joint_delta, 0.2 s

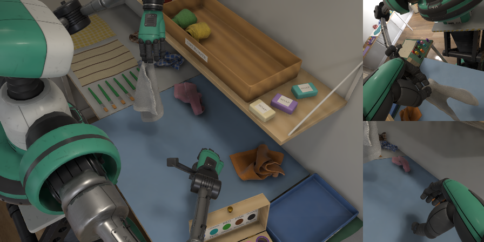R joints 15 86 -42 129 79 -19 13, 368 -176 184, -1 40 -91, 86 46 20, 52, tips 15 13 124, 21 80 125, 4 81 125, -13 81 121, -28 83 109. L joints 80 40 -53 97 120 -106 -61, 379 112 424, 0 1 -100, 62 79 0, 1, tips 19 -42 123, 21 -59 125, 4 -58 124, -12 -54 122, -27 -56 109. Torso joints 349. Base. Camera -26 -653 1092, 38 55 -75, 83 -56 1

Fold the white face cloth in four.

R520388503445586458505499t499500500i500500500m500500500r500501500l500500500 L500500500499500500500499t497490496i500509497m500502499r500500500l500499500
